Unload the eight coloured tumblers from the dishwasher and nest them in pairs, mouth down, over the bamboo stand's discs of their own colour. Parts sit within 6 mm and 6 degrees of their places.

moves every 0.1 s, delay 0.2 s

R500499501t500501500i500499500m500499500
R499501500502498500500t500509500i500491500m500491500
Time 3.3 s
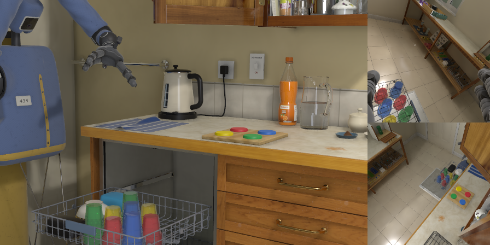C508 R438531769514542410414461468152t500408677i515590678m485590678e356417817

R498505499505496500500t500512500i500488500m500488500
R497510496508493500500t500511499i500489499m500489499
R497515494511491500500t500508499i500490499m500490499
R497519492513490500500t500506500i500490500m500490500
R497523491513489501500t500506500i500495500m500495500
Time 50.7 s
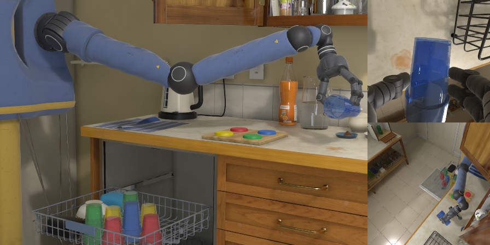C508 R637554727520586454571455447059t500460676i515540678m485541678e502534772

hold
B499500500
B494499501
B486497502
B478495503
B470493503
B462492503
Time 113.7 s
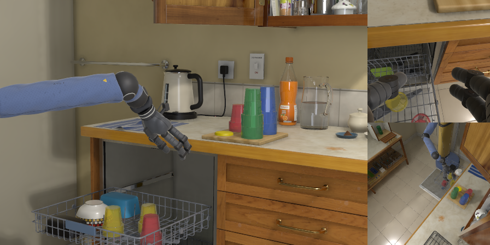C508 R495599743547575546570500428071t500453676i515546678m485546678e360547652

R469544482501508499500
R470545483501508498500
R473546485500508498500e458512507
R477547487500507499500
R484541491500505499500
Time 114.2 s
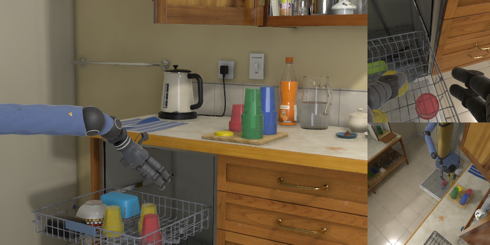C508 R481621734554574541560501420071t500453676i515546678m485546678e332556653

R492532496500503499500
R497518500
hold
R499499500
hold
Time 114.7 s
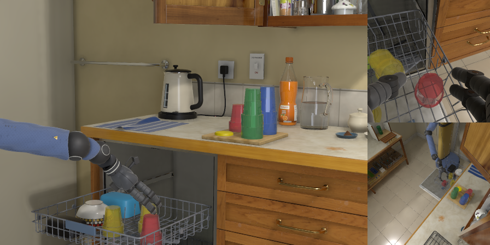C508 R474640730558573537554500416071t500453676i515546678m485546678e321560657

R499499500
R501506500
R502515500t500501500i500498500m500498500
R501522499t500503500
R500525499t500501500
R500522500t500509500i500491500m500491500e506503507
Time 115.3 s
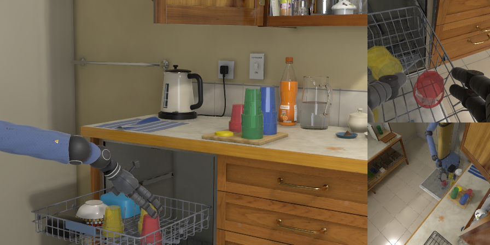C508 R475644730558573537554500416071t500453676i515546678m485546678e322561659

R499518501t500512500i500488500m500488500e506502505
R498510500t500512500i500488500m500488500
R499503500t500502500i500498500m500498500
Rt500504499i500498499m500496499
Rt500509497i500496498m500493498
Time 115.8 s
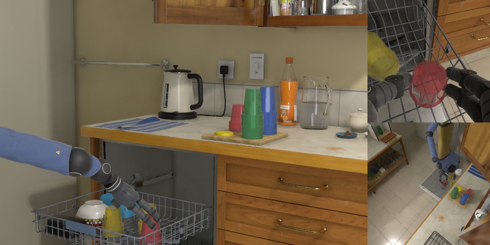C508 R475654730558573537554500416052t500462677i515536678m485537679e324562662

Rt500509498i500495499
Rt500510498i500493499m500491498
R499499499
R498489500
R499475500
R500459500
R500449501e500491484
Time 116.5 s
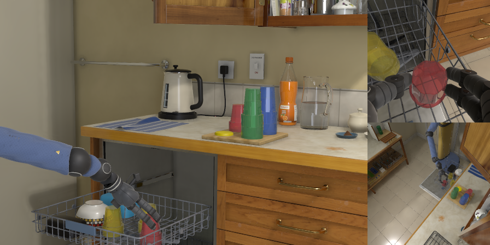C508 R475654730558573537554500416051t500463676i515535678m485537678e323562662

R502444502500499500500e506489483
R506444503500498500500e514489483
R511444505500496500500e523488485
R515445506500495501500e530487486
R518446508500494501500e537486487
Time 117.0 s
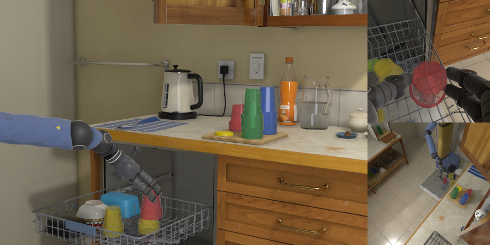C508 R476628730557573537554500416051t500463676i515535678m485537678e324558654

R520447509500494500500e541485488
R522447510500493500500e545483489
R523448510500493501500e548480490
R524449512500493501500e551479493
R525450513500492500500e551477495
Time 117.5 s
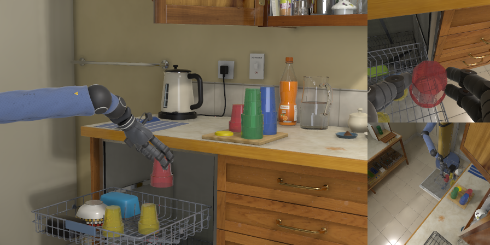C508 R486601734553574542563499422051t500463676i515535678m485537678e341551647

R526451514500492500500e552476497
R527452514500492501500
R528453516500492500500
R529454517501492500500
R529456519501493500500
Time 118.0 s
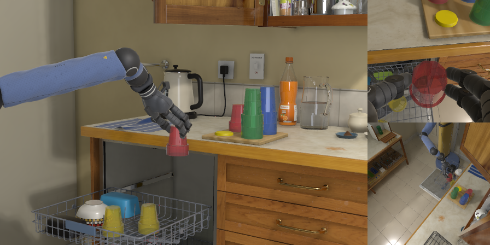C508 R499576741547574548572500431051t500463676i515535678m485537678e368539645

R530456520500493500500
R531459522500493500500
R532461524500494500500
R531465525500495500500
R529468525501495499500e540468516
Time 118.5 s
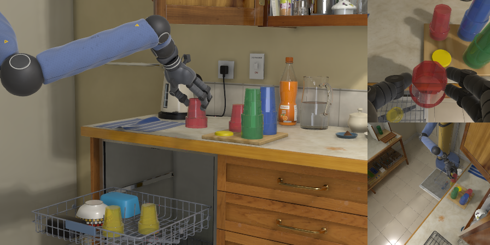C508 R516554752540574555581500441051t500463676i515535678m485537678e394524651

R528473526501496499500e536470516
R527476527e534473520
R526481528500498500500e532471519
R526484528e528476522
R525488528501499499500e525487530
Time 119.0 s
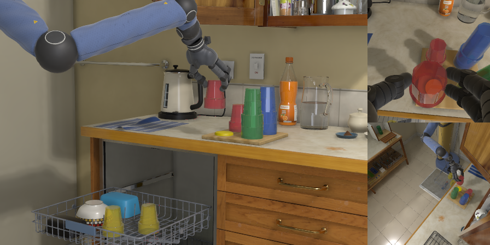C508 R532539766535574558585500448051t500463676i515535678m485537678e415508660

R524492531
R526496533
R526498534
R522501531
R516502524
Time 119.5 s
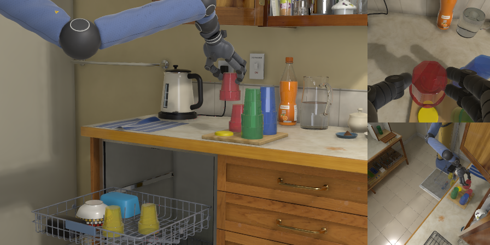C508 R547534782534573559586501450051t500463676i515535678m485537678e428500677

R507501513
hold
hold
hold
R498509500
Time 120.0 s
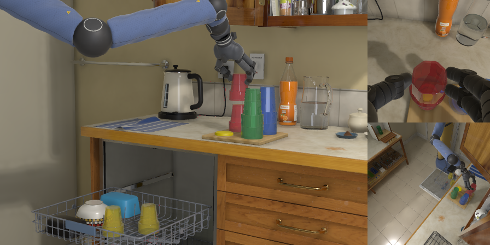C508 R555535793534573559586501450051t500463676i515535678m485537678e433499689

R498521499
R498530498
R498532498
R498528499
R497522499
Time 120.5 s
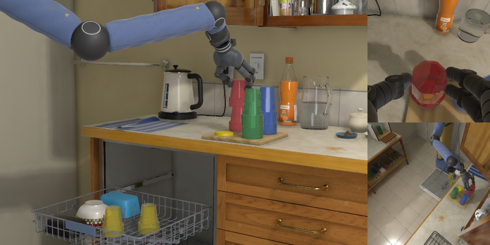C508 R555542792534573559586500450051t500463676i515535678m485537678e432502689

R498513500
R498508500
R498505500
R498504500
hold
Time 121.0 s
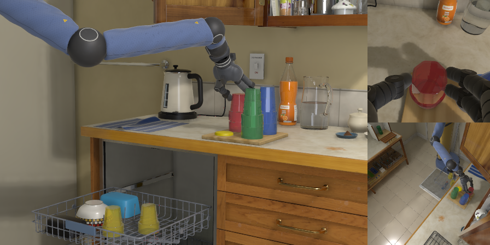C508 R555555792534573559586500450051t500463676i515535678m485537678e429507689

hold
Rt500505499i500497500m500496500
R498500500t500499500i500499500m500499500
R498499500t500498500i500501500m500501500
Rt500498500i500503500m500503500
R497498500t500497500i500504500m500504500
R497496500t500492500i500509500m500508500
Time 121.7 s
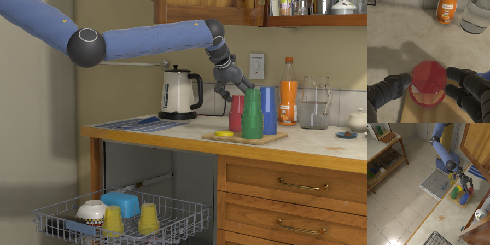C508 R555556792535573559586500449053t500461676i515536678m485537678e429507689

R498492500i500508500
R497488498i500506500
R491480492
R483473484499500500500
R470475477
